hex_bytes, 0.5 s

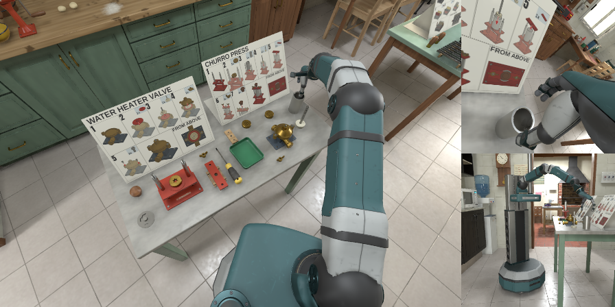R 315 690 741, 0 100 -1, 17 1 99, 75, tips 15 2 124, 24 91 125, 6 91 125. Base. Head 19 60. Camera 1643, 0 87 50, 100 0 0

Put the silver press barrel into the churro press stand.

7BD84A84D80180681A39E800800800800800800800800800800800800800800
